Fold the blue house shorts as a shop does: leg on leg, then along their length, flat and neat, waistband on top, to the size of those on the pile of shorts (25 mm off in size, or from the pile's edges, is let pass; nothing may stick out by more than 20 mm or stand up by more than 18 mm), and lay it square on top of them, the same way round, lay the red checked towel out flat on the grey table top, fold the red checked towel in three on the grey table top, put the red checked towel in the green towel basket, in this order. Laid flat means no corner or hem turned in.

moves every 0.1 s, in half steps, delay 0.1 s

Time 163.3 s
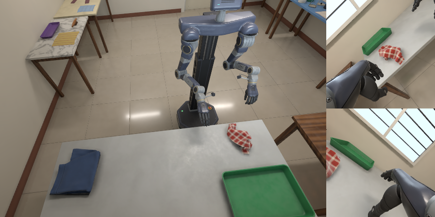C553 R570758415506587451510450414096t515488623i521606624m504607625r488607622l472604602e534744534 L657757459499600491506509599030t515475624i521431625m504431625r487431622l473429610e646742558

B487553500
B488550500
B489547500
B489544500
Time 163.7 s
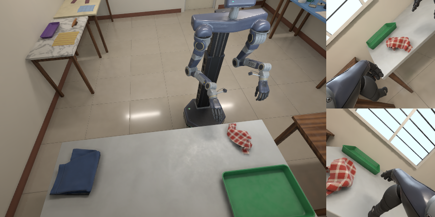C553 R593758424506587450510450414096t515488623i521606624m504607625r488607622l472604602e556744542 L680757468499600491506509599030t515475624i521431625m504431625r487431622l473429610e668742566

B490542500
B491539501
B491535501
B492531500
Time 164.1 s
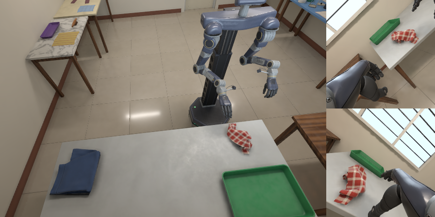C553 R610758430506587451510450414096t515488623i521606624m504607625r488607622l472604602e573744548 L698757474499600491505509599030t515476624i521431625m504431625r487431622l473429610e685742572

B493528499
B494525500
B495521500
B496517500
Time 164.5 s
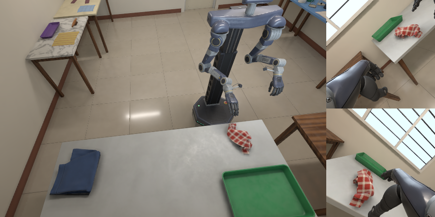C553 R622758434506587451510450414096t515488623i521606624m504607625r488607622l472604602e584744552 L709757478499600491506509599030t515476624i521431625m504431625r487431622l473429610e696742576

B497513500
B498510500
B499506500
hold
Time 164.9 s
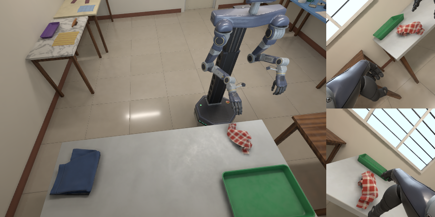C553 R627758436506587451510450414096t515488623i521606624m504607625r488607622l472604602e589744553 L714757480499600491506509599030t515476624i521431625m504431625r487431622l473429610e701742577

hold
hold
R496512505t500508501i500491501m500491500r500495500l500494503
R497526510t500510501m500489500l500493504
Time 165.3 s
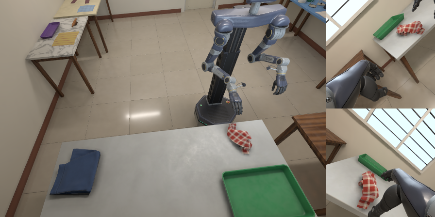C553 R627759436506587450510450414096t515488623i521606624m504606625r488606622l472604602e588744554 L714757480499600491506509599030t515475624i521431625m504431625r487431622l473429610e701742578

R497532510498500499500t500508501i500492501m500495500r500495500
R495534509t500502500i500499500r500494500
R493538510498500499500t500501500i500499500m499499500
R495542511498500499500
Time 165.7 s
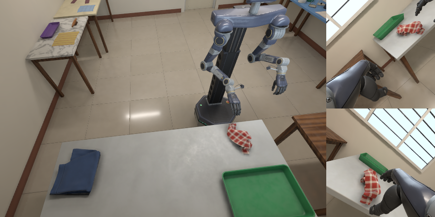C553 R626766438506586450510449414086t515497624i521597625m504599625r488599622l472598606e584743556 L714757480499600491506509599030t515475624i521431625m504431625r487431622l473429610e701742578

R495544509m500497500
R495544509498500499500
R495544509
R498544508498502499500
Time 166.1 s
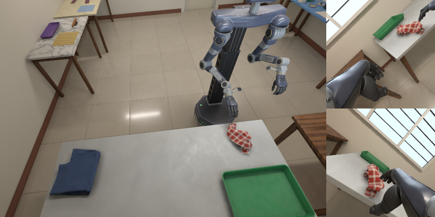C553 R625776440506586449509448415083t515498624i521596625m504596625r488597622l472597606e584742558 L714757480499600491506509599030t515475624i521431625m504431625r487431622l473429610e701742577

R499542504496502499500
R497542503
R497544503498500501500
R499542502
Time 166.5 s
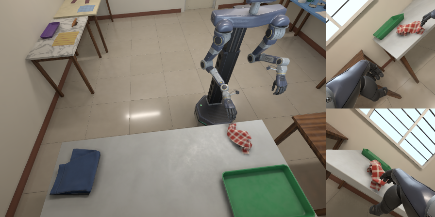C553 R624786440506585447509447416083t515498624i521596625m504596625r488597622l472597606e587743559 L714757480499600491506509599030t515475624i521431625m504431625r487431622l473429610e701742577

R500538500498500499500
R500532500
R501524496
R501516490
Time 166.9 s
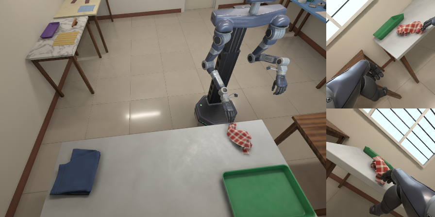C553 R625795440506584446509446416083t515498624i521596625m504596625r488597622l472597606e590743558 L714757480499600491506509599030t515475624i521431625m504431625r487431622l473429610e701742577

R500510485
R500506485
R502504486
R501502488
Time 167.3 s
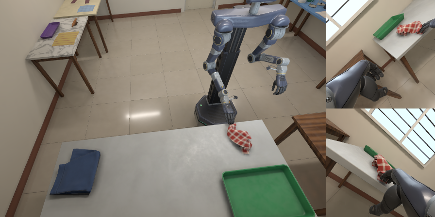C553 R625797436506584446509446416083t515498624i521596625m504596625r488597622l472597606e593744554 L714757480499600491506509599030t515475624i521431625m504431625r487431622l473429610e701742578

R501500490
R500500494
R499502498
R500504500
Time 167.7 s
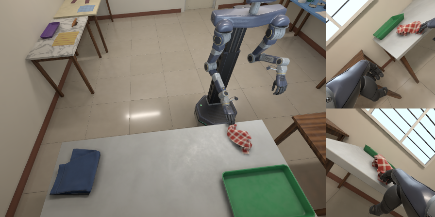C553 R625798434506584446509446416083t515498624i521596625m504596625r488597622l472597606e594744553 L714757480499600491506509599030t515476624i521431625m504431625r487431622l473429610e701742578

R502504501
R500502500
R499502502
hold
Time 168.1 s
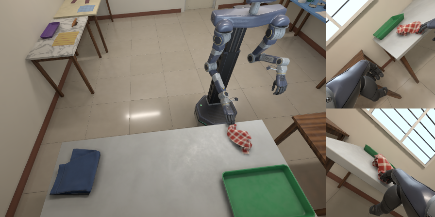C553 R625798434506584446509446416083t515498624i521596625m504596625r488597622l472597606e595745553 L714757480499600491506509599030t515475624i521431625m504431625r487431622l473429610e701742578

hold
hold
hold
R500502500m499498500
R502504501
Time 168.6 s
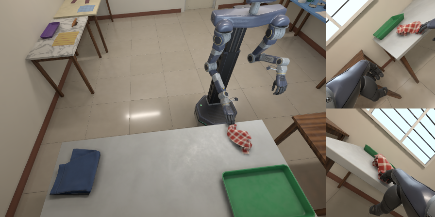C553 R625798434506584446509446417084t515498624i521596625m504597625r488597622l472597606e595745553 L714757480499600491506509599030t515475624i521431625m504431625r487431622l473429610e701742577

hold
R499504504
R498504508i500499500
R499502512i500498501m501497501
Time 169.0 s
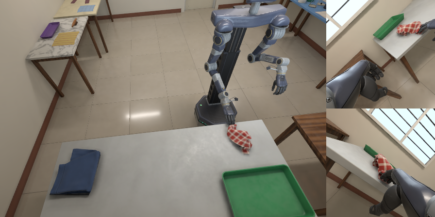C553 R625799434506584446509445417084t515498624i521597625m503598625r488597622l472597606e594744553 L714757480499600491506509599030t515475624i521431625m504431625r487431622l473429610e701742577

R498502516
R496502520
R498504520m500496500
R498504520
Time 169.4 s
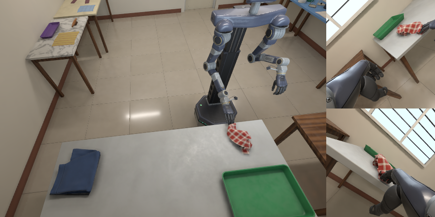C553 R625799438506584446509445417084t515498624i521597626m504597626r488597622l472597606e592744555 L714757480499600491506509599030t515475624i521431625m504431625r487431622l473429610e701742577

R497504518i500497500m500495500
R497504512
hold
hold
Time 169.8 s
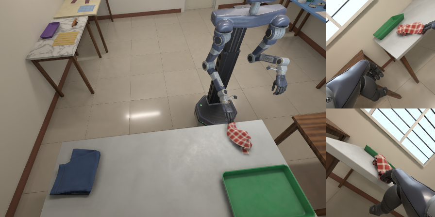C553 R625798440506584445509445417083t515498624i521596625m504597625r488597622l472597606e590743556 L714757480499600491506509599030t515475624i521431625m504431625r487431622l473429610e701742577

Rm500495500
hold
R499498504
R499494504
R499490502
R500488500i500501500
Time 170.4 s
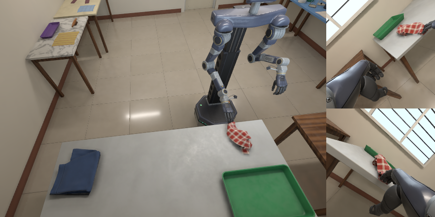C553 R625797440506584446509446416080t515498624i521594626m504592625r488597622l472597606e590743557 L714757480499600491506509599030t515475624i521431625m504431625r487431622l473429610e701742577

R499490496i500502500m500502500
R500492492m500504500
R501494488
R502498484
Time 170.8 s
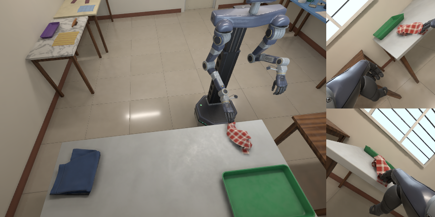C553 R625796438506584446509446416083t515498624i521596626m504595625r488597622l472597606e591744556 L714757480499600491506509599030t515475624i521431625m504431625r487431622l473429610e701742577

R502502486
R502506492
R501508496
R500508500
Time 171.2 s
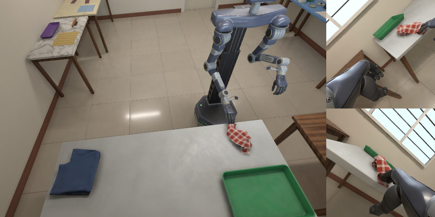C553 R626797435506584446509446416083t515498624i521596626m504596625r488597622l472597606e593744554 L714757480499600491506509599030t515475624i521431625m504431625r487431622l473429610e701742578

R499508502
R499508502
R499506502
hold
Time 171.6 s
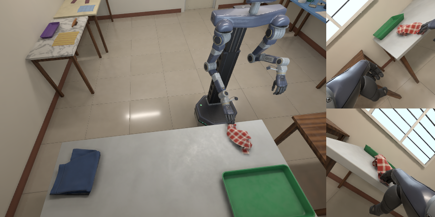C553 R625798435506584446509445417084t515498624i521596625m504597625r488597622l472597606e594744554 L714757480499600491506509599030t515475624i521431625m504431625r487431622l473429610e701742578

hold
R501498498t500505500i500496500m500495500r500496500l500497501
R500494494t500506500i500490500m500489500r500495500l500496502
Rt500506500i500495500m500495500r500495500l501495502
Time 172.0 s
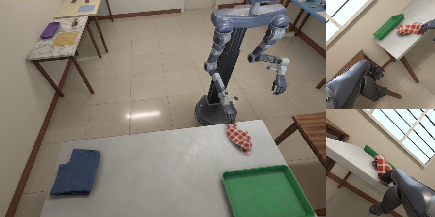C553 R626798435506584446509446417076t515502624i521592625m504593625r488594622l472595607e594744553 L714757480499600491506509599030t515475624i521431625m504431625r487431622l473429610e701742577

R500498500t500505500i500496500m500495500r500495500l501494502
Ri500499500m500499500r500493500l501493502
Rt500510500i500495500m500496500r500494500l500495501
Rt500503500i500499500m500499500
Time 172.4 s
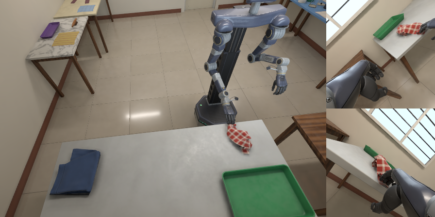C553 R626797434506584446509446417067t515507624i521589625m504591625r488586621l473587609e594744553 L714757480499600491506509599030t515475624i521431625m504431625r487431622l473429610e701742578

R499500502t500509500i500495500m500496500r500497500l500499500
R500496500t500504500i500494500m500494500r500495500l500496500
R501494498i500489500m500488500
Rt500502500i500495500r500495500l500496500
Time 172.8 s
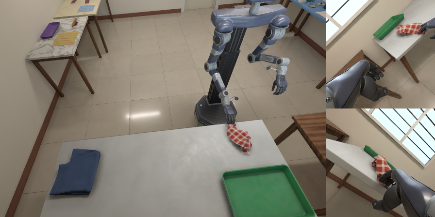C553 R626797434506584446509446416055t515514624i521584625m504585625r488582621l473583610e594744553 L714757480499600491506509599030t515475624i521431625m504431625r487431622l473429610e701742577

R500498500i500495500m500495500l500497500
Ri500496500m500495500
Rt500506500m500498500r500497500l500497500
Rt500501500i500498500m500498500r500498500l500499500
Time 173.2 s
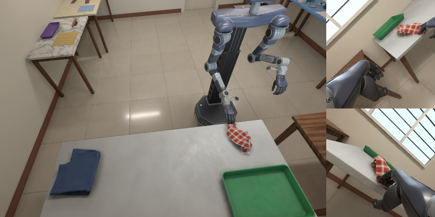C553 R626796434506584446509445417049t515516624i521580625m504582625r488579622l473580609e595744553 L714757480499600491506509599030t515475624i521431625m504431625r487431622l473429610e701742577

R499500502t500504500i500495500m500490500r500495500l500496500
R500496500t500504500m500488500r500495500
R498496499t500504500i500495500r500495500l500496500
Rt500504500i500495500m500501499r500496500l500496500
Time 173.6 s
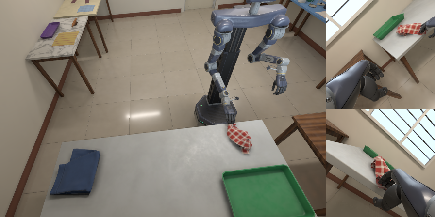C553 R626795433506584446509445417039t516521624i521575625m504575626r488573622l473576609e595744553 L714757480499600491506509599030t515475624i521431625m504431625r487431622l473429610e701742577

R499502502t500501500i500498500m500498499r500496500l500495500
Rt500507499i500496499m500496499r500496500l500495500
R499500502t499501500i500496500r500499500l500499500
Rt499504500i500493500m500492500r500497500l500498500
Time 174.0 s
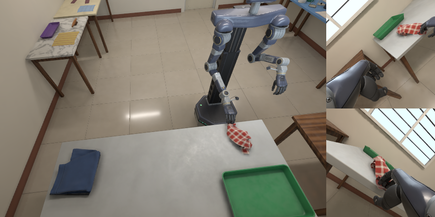C553 R626795433506584446509446417032t515526624i521572625m504574625r488569622l472571609e595744553 L714757480499600491506509599030t515475624i521431625m504431625r487431622l473429610e701742577

R500498500t500503500i500490500m500488500r500495500l500495500
R499496498i500494500l500495500
R498498499t500504500i500494499m500497499r500496500l500495500
Ri500497500m500501499
